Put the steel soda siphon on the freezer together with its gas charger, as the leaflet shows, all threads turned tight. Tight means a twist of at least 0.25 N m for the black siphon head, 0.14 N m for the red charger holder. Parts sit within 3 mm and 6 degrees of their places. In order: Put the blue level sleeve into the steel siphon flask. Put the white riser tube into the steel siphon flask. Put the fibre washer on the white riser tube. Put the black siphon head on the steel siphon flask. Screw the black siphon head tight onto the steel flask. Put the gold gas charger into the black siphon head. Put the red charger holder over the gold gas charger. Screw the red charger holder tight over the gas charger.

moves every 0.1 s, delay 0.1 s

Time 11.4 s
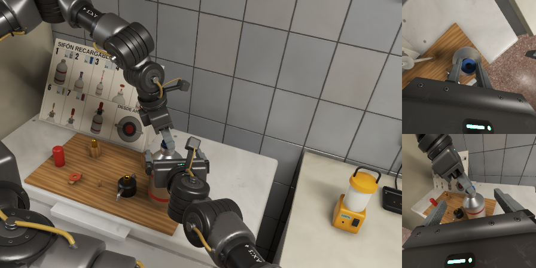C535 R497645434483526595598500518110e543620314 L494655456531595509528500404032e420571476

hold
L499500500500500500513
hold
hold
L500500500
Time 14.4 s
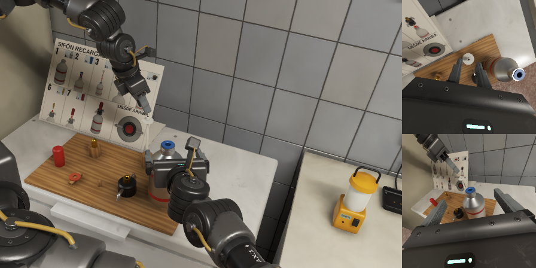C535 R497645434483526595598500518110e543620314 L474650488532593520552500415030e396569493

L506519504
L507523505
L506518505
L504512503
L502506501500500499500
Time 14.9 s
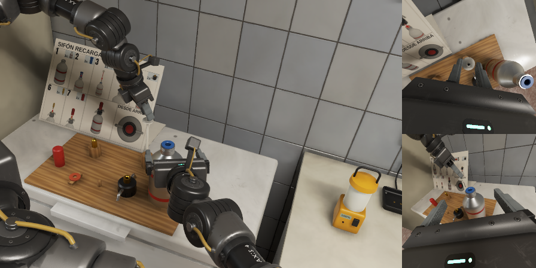C535 R497645434483526595598500518110e543620314 L476658490532593520552500415030e399574494

hold
L500501500
hold
L500500501500500500477
L500499500
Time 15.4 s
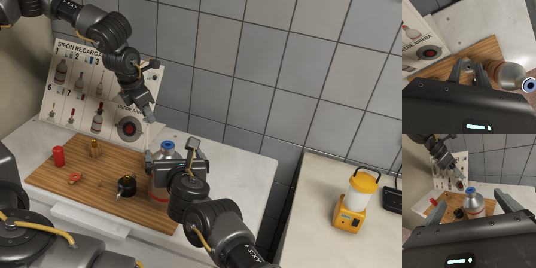C535 R497645434483526595598500518110e543620314 L477660490532592520552500415030e400576495

hold
hold
hold
hold
L500500500500500500497
L500500500500500500504
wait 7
L499486500
L500471499
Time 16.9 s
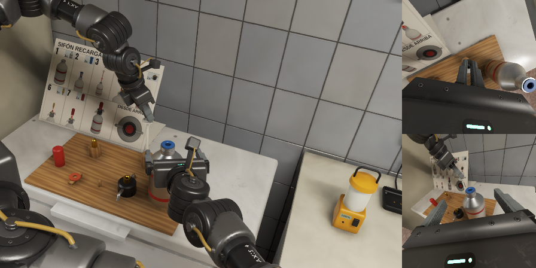C535 R497645434483526595598500518110e543620314 L477660490532593520552500415009e400576495

L502455496500501500500e495470489
L504449491500502500500
L508446484500504500500
L512449477500506500500
L514450475500507501500
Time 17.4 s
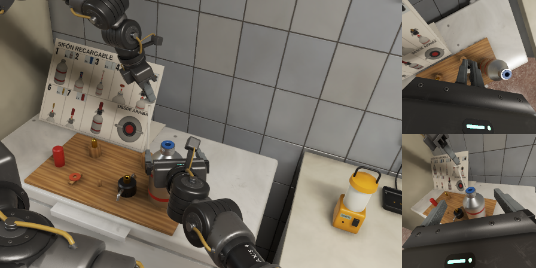C535 R497645434483526595598500518110e543620314 L478639487533592519550500413009e398563489

L514450473500508501500
L514450473500507500500
L514451472500507500500
L516456469500508500500
L519464465500508500500
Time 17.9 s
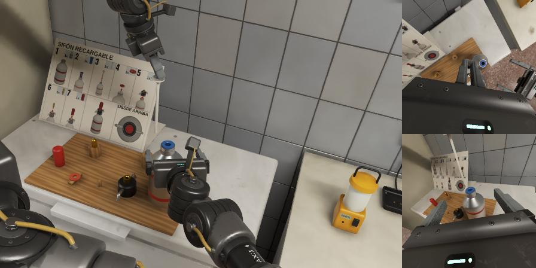C535 R497645434483526595598500518110e543620314 L485613473535593515538500408009e401549477

L521478462500507499500e516486471
L520492464500506500500
L512506476
L505514490
L500512500
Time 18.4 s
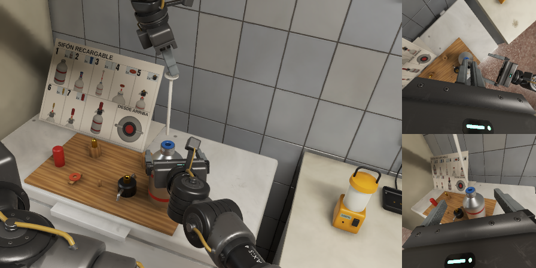C535 R497645433483526595598500518110e543620314 L494604456536593511528501404009e409543464

L499505502
hold
hold
hold
hold
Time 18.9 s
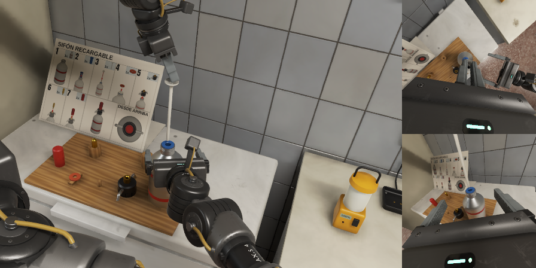C535 R497645434483526595598500518110e543620314 L494607456536593511528500404009e409545465

hold
L499501502
hold
hold
hold
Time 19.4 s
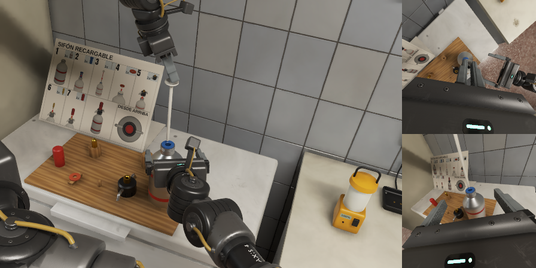C535 R497645434483526595598500518110e543620314 L494607456536593511528500404009e409545465

L501505500
L501511500
L500516500
L500520501
L499530500
L499539500
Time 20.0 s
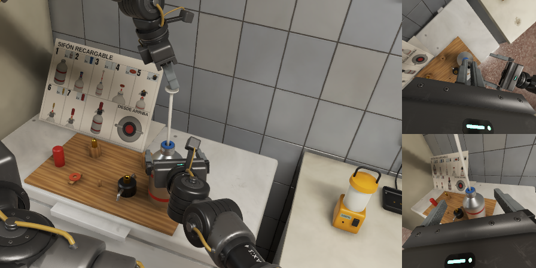C535 R497645434483526595598500518110e543620314 L494613456536593511528500404009e410548467

L500544500
L500546501
L500547501
L499546500
L499542499e508522508
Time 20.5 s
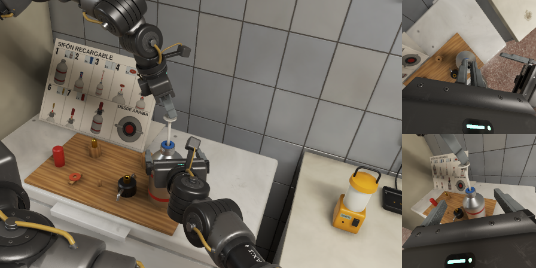C535 R497645434483526595598500518110e543620314 L494635456536593511528500404009e415560474

L499535499e506518506
L499526499e505515505
L500518500e503511504
L500511500
L500507500
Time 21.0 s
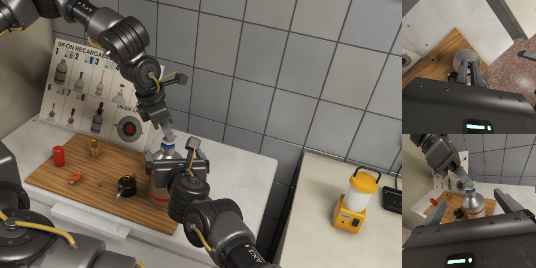C535 R497645434483526595598500518110e543620314 L494652456536593511528500404009e418569477

hold
hold
hold
L499500500500500500513
hold
hold
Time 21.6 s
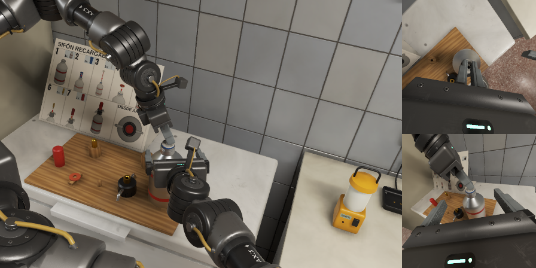C535 R497645434483526595598500518110e543620314 L494653456536593511528500404009e419570477

hold
hold
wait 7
L498486500
L493475500500499500532
L475478502500495500500
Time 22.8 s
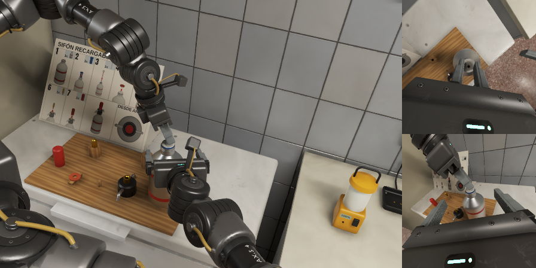C535 R497645434483526595598500518110e543620314 L494652456536593510528500404022e418569477

L455494504500491501500
L446510507499489501500
L447522507499488501500e478503519
L450532507499488502500e484510517
L454536505499488502500e490515515
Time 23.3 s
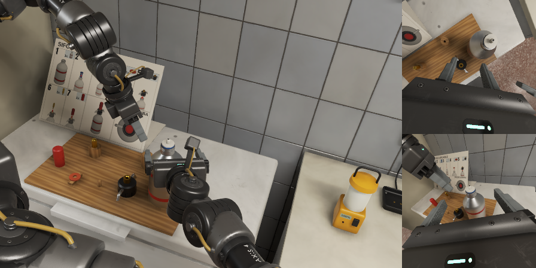C535 R497645434483526595598500518110e543620314 L471652459533593516544500410054e407565485

L455539504499489502500e492520516
L455539504499489502500e495521514
L455539505499489502500e496522512
L455539505499488501500
L456538505499489501500
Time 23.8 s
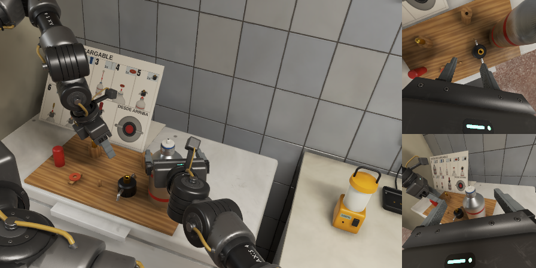C535 R497645434483526595598500518110e543620314 L448672462527594520561500420054e403575492

L456538505499489502500
L457537505499489502500
L459535504499490501500
L468527503500492501500
L479518502500495501500
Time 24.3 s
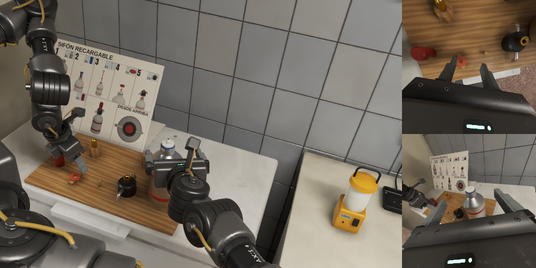C535 R497645434483526595598500518110e543620314 L427691465521595523574499433054e401590498

L490509500
L497503500500499500500
hold
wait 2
L500499500
hold
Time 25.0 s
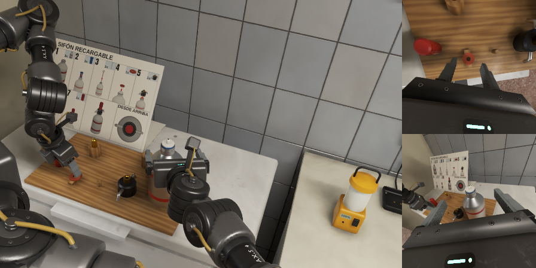C535 R497645434483526595598500518110e543620314 L423694465520595524577500436054e401596499

L500499500
hold
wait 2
L502509503e498507502
L503519505500500501500e498517503
L503523506e496520504
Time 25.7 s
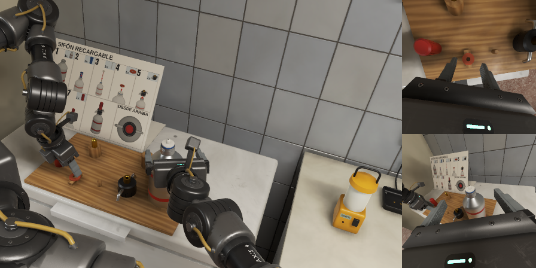C535 R497645434483526595598500518110e543620314 L424695465520595524577500436054e400596499

L503519505e495519504
L503512503
L501507501
hold
hold
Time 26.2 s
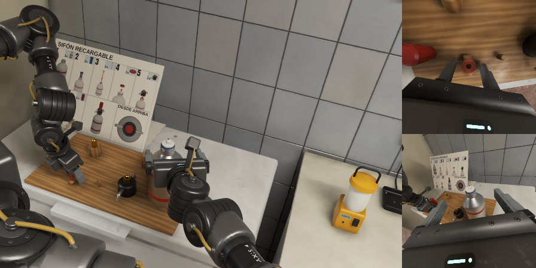C535 R497645434483526595598500518110e543620314 L425703467519595524577500436054e399604501

hold
L500500500500500500475
hold
hold
hold
hold
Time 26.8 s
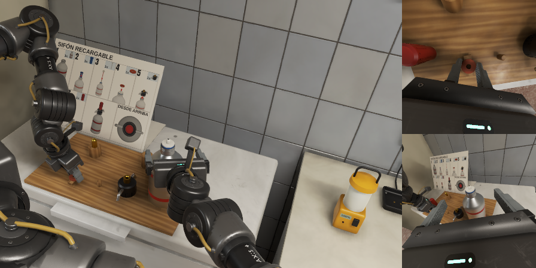C535 R497645434483526595598500518110e543620314 L425703467519595524577500436033e399604501

hold
L500500500500500500496
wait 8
L502488499500501500500
L507474499500502500500
L519463497500505500500
L530458495500508500500
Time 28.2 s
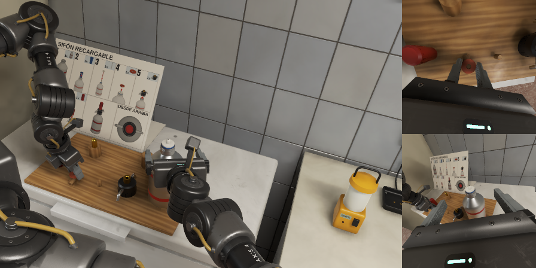C535 R497645434483526595598500518110e543620314 L426698467520595523576500435032e399600500

L536456494500510500500e505458490
L537456495500511500500e503460489
L536457495500510500500e501464490
L536457495500510500500e501468489
L537456494500510499500e501469488
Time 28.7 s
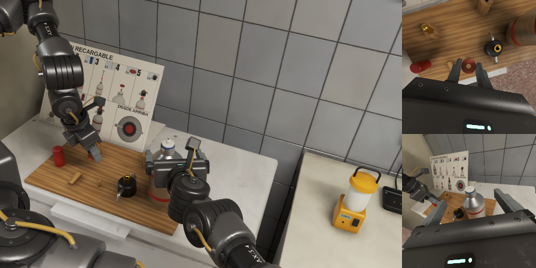C535 R497645434483526595598500518110e543620314 L443677464523595520564501423032e401580495

L537457494500511499500e501472487
L538458494500511500500e503475487
L540461494500511500500e507479485
L544465494500510500500e513483483
L547471494500510500500e518488481
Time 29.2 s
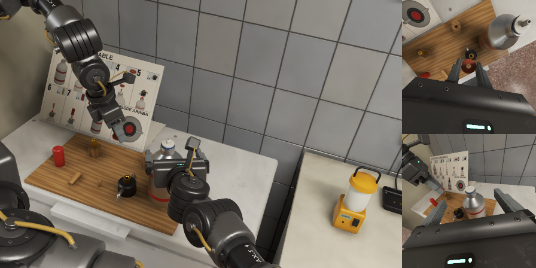C535 R497645434483526595598500518110e543620314 L462655461526595515549500413032e403566488

L549479493500511500500e523494480
L549486493500511499500e525498479
L547494493500509499500
L541500494500507499500
L527509496500505499500
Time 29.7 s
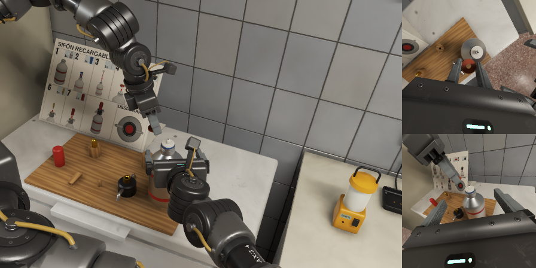C535 R497645434483526595598500518110e543620314 L487645457528595510532500405032e414563477

L512514499
L503512501
hold
hold
hold
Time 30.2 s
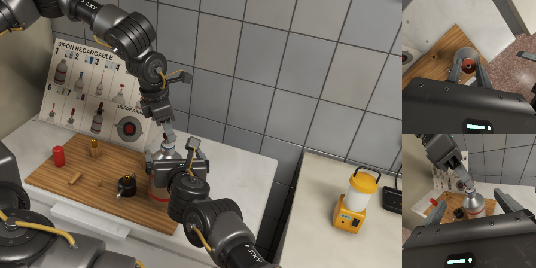C535 R497645434483526595598500518110e543620314 L494650456530595508528500404032e420567475

hold
L499504499
L499508499
L499510500
L500509500
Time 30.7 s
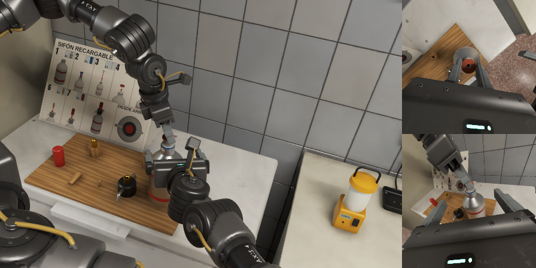C535 R497645434483526595598500518110e543620314 L494651455530595508528500404032e420568475

L500507500
L500504500
L499502500
hold
hold
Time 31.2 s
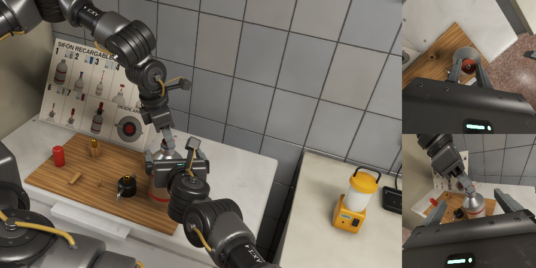C535 R497645434483526595598500518110e543620314 L494654456530595508528500404032e421570476

hold
L500500500500500500512
hold
hold
hold
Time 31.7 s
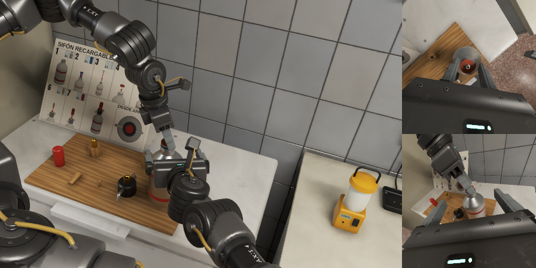C535 R497645434483526595598500518110e543620314 L494654456530595509528500404044e421570476

hold
hold
L499487500
L495476501500498501528
L480476502499493502500
L463487503498487504500
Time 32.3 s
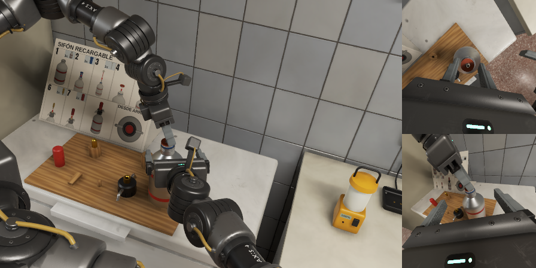C535 R497645434483526595598500518110e543620314 L493650456529595509529500404044e419567475

L456496505497483505500
L456502506497481506500
L462509505496481506500e486496509
L468515504496482505500e490494505
L475523502496482505500e496502505
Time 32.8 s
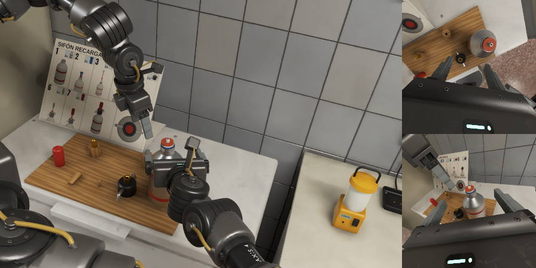C535 R497645434483526595598500518110e543620314 L474648458519598511554499416072e410563481

L481529501496481505500
L488537500495481505500
L494542500495482504500
L497545500495482504500
L498546499495482503500
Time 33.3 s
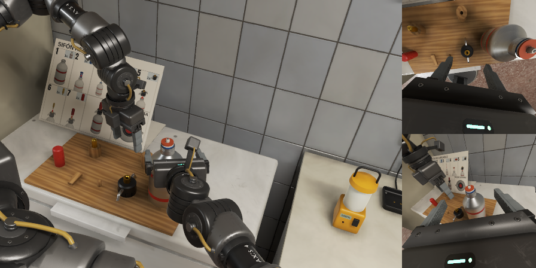C535 R497645434483526595598500518110e543620314 L465663459508599508578499438072e412571484

L499544499495483503500
L499541499496484503500
L499532499497488502500
L499521499498492501500e503514501
L499510500
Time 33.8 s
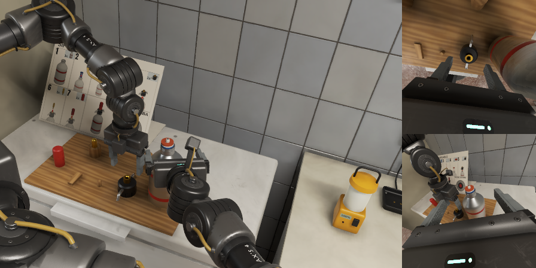C535 R497645434483526595598500518110e543620314 L465685459500600501593500463072e417589487

hold
L500500499500500500500
hold
L500500500
L500505501
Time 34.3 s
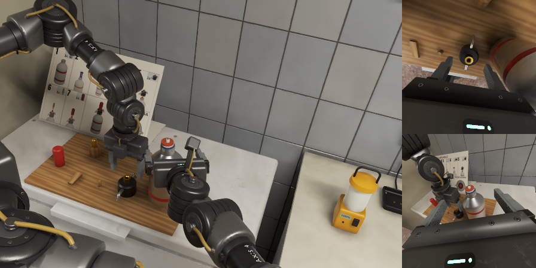C535 R497645434483526595598500518110e543620314 L465687458500600500594500466072e418590486

L500513501
L500520500
L500522500
L500520500
L499516500
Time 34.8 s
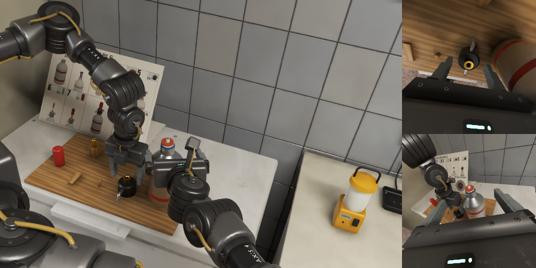C535 R497645434483526595598500518110e543620314 L465694459500600500594500466072e419596486

L500511500
L500507500
hold
hold
hold
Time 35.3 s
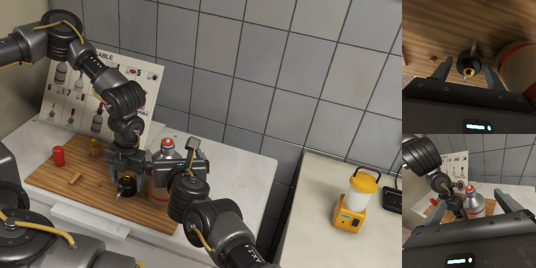C535 R497645434483526595598500518110e543620314 L465700459500600500594500466072e420600486

L499500500500500500473
hold
hold
L500500500
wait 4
R499514502 L500486500
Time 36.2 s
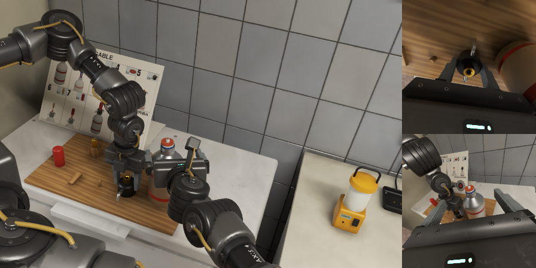C535 R497645434483526595598500518110e543620314 L465700459500600500594500466053e420600486

R499530505499500500500 L500470500
R498546508498500500500 L501454500
R498554509498500499500e493532512 L500446500e491460499
R497558510498500499500e492534514 L500442500e490457497
R497557511e490533515 L501441500499497500500e490458494
